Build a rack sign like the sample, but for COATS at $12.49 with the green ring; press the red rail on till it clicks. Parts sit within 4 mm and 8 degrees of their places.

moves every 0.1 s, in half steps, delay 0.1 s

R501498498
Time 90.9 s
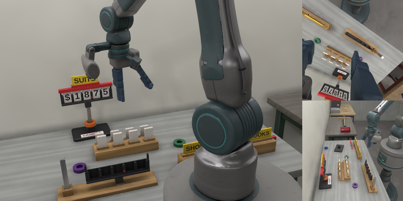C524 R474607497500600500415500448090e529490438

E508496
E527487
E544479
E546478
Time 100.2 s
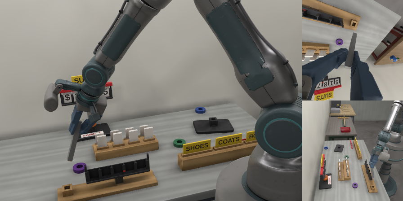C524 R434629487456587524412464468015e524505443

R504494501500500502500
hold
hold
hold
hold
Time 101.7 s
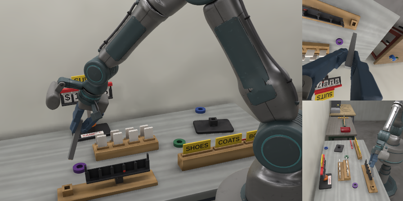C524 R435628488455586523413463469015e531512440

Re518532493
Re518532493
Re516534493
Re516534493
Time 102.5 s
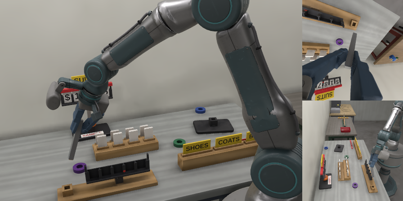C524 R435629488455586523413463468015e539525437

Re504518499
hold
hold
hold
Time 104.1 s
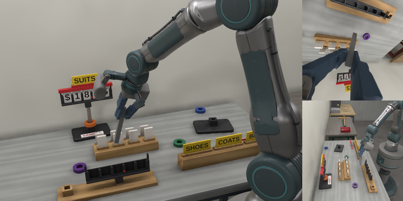C524 R470631517464587533408472473015e553525439

R590502572507508493500
R591502571507508493500
R589502572505508491500
R590502572505508491500
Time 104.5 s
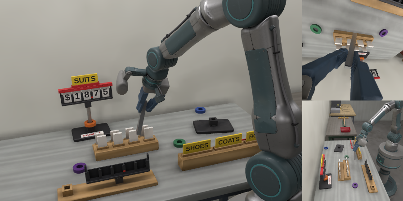C524 R488632532469587539406477477015e558525442

R590502571507508493500
R590504571507508493500
R589504570505508492500
R587502571505508492500
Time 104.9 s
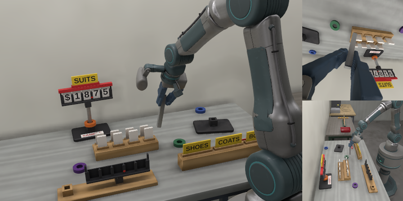C524 R507633547476587543403483481015e561526446

R588500571507508493500
R590502570505508492500
R591502570505508492500
R589502569503508490500
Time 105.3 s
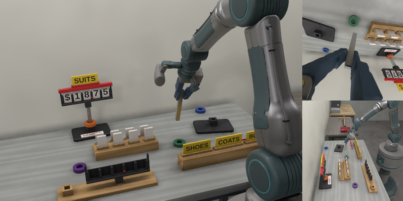C524 R525634562482587546402488485015e563527453

R587502568501508490500
R587502570501508490500
R588502570501506490500
R588504569501506490500
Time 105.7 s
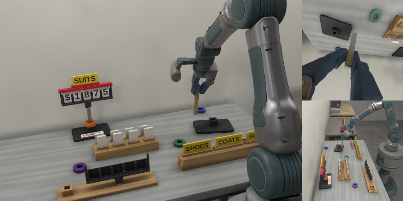C524 R544635577490588547401494490015e566531463

R584510567500506492500
R573522558502506494500
R558534545502504494500
R533538526
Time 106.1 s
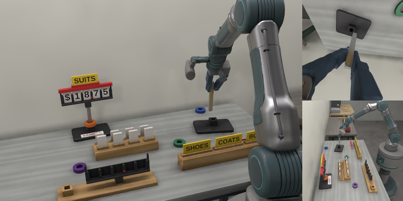C524 R561639590496588547400499494015e570537474

R514536509
R502524498
R498514496
R498504498
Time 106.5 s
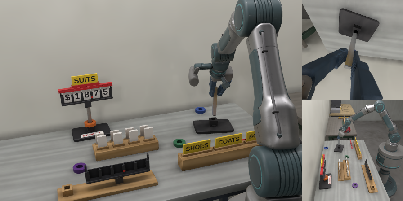C524 R564647593497588548400500494015e572540479

hold
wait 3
R498496496
R496496494
hold
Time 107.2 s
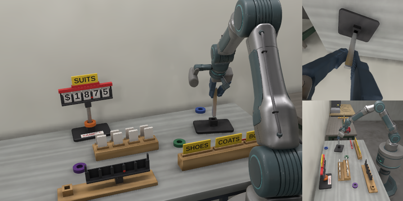C524 R564647593497588548400500494015e571541480

hold
R498496498
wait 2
R498506496
R498516496500502500500
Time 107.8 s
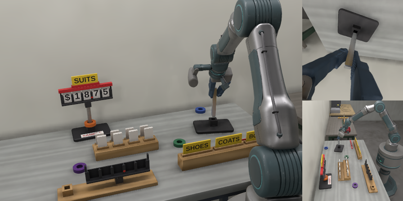C524 R563647593497588548400500494015e571540479

R498520496
R498516496
R500514496
R500516498
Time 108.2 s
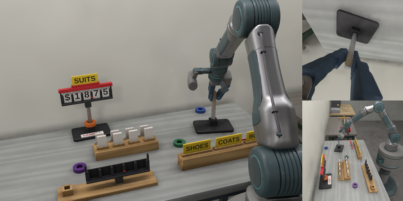C524 R563651592498588548400500495015e571542481

R500518498
R500516498
R500512498
R498508498
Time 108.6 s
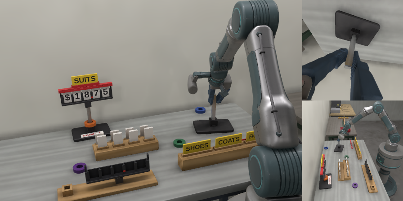C524 R563655592498588548400500495015e571543483

hold
hold
hold
R500498498500500500512
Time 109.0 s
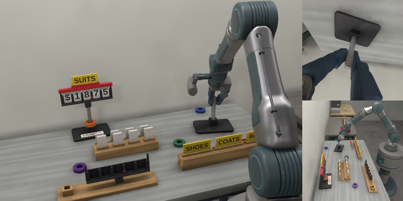C524 R563657592498588547400500495015e571544483

hold
hold
hold
R498490496
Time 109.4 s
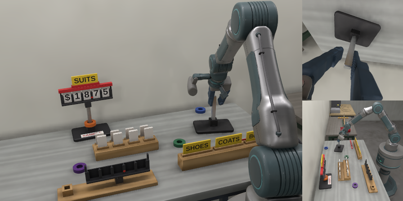C524 R563657592498588547400500495027e571544484

R496474496
R492456494502502500500
R490440492500506504500
R484436487500510510500
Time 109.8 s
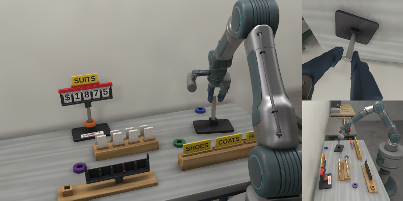C524 R562651592498588548400500496027e570542481

R476450482498520518500
R468468474496528522500
R464482475496530522500
R465490473496530523500
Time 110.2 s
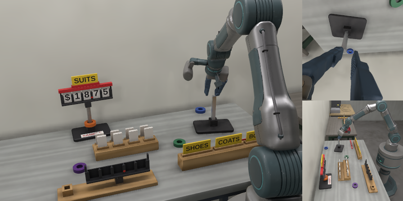C524 R557642588494588547402487512027e570538475

R469498474495530524500
R469500476495532525500
R470502478494532524500
R471504477495530522500
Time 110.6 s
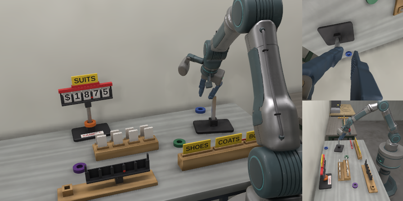C524 R550642584490589545411472535027e569536472

R472504477496530521500
R474504479495532521500
R474504480494532522500
R474506480495532521540
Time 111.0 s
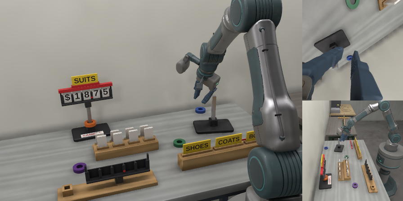C524 R545644580487588545427461555027e567535471

R476508479495532520540
R474508481493532520540
R474510481492532521500
R476510482491530521500
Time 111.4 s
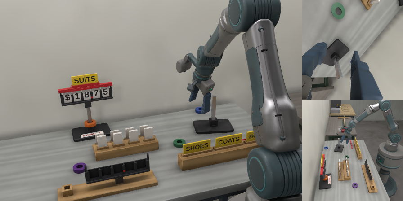C524 R539646576484588544449454573067e566534469

R478512483490530522500
R480512483489530521500
R479514482489530521500
R479514482487528523500
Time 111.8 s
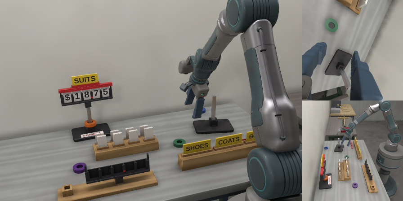C524 R535649573480589542474454585068e565535470

R479516481487528523500
R482518483486528521500
R481520484484528521500
R482522485483528522500
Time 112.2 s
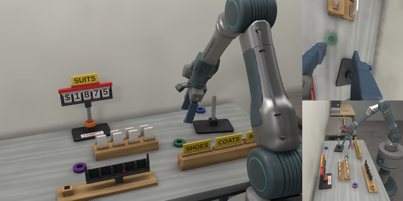C524 R531653570474589538500461592068e564536471

R483522487482526523500
R486524486482526522500
R487526487481526521500
R487530487480526520500
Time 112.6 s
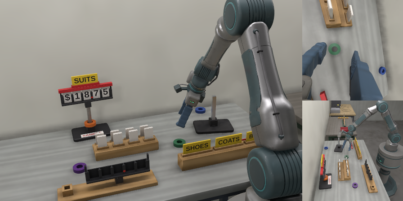C524 R527659567467589532524475594068e564538475

R488532490482524522500
R489536490481524521500
R492538490483522518500
R494538491486516514500
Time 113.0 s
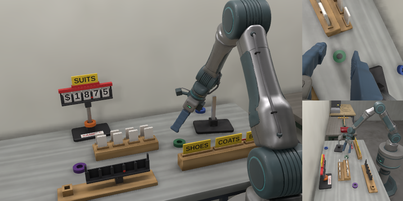C524 R525666565459587526544494590068e564542480

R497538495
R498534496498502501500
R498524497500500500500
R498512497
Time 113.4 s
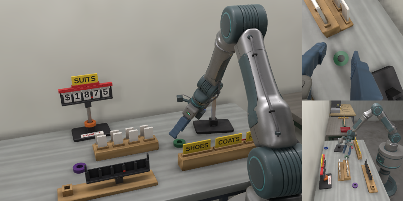C524 R524675565456587524549500587068e564546486

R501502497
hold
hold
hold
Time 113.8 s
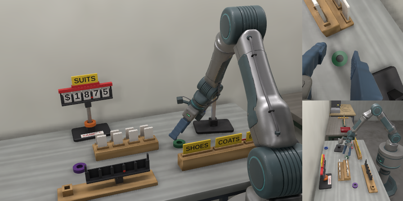C524 R524676565456587524548500588068e564547487

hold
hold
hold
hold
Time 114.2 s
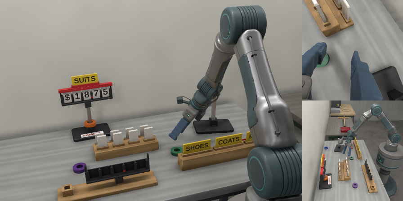C524 R524676565456587524548500588068e564547487

R496492481503502496500
R493488463503502494500
R488482442
R488484436499500498500
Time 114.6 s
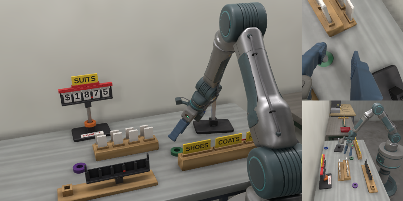C524 R524674560459587526549498587068e563545484

R492496448496498502500
R494508464
R498514483496498502500
R498510492
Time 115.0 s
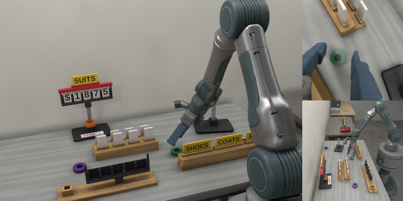C524 R522674550458588524548499587068e562541478

hold
hold
hold
R497508490
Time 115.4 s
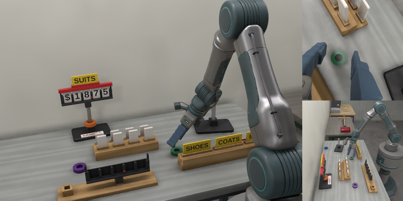C524 R522675550458588523548500588068e562542479

R495520482
R495528482
R497528490
R497526495
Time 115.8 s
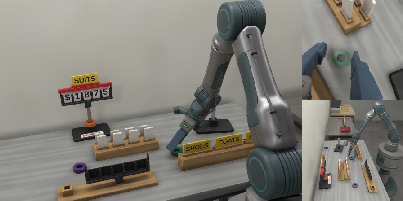C524 R521680548458588523548500588068e561543481

R497520495
R499510494
R500506496
hold
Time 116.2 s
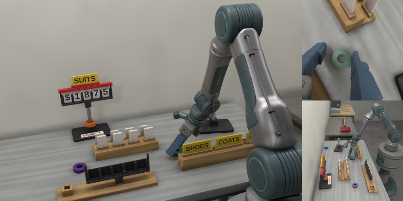C524 R521684547458588523548500588068e560545484

hold
hold
R501496497501502502460
R501498497501502502460
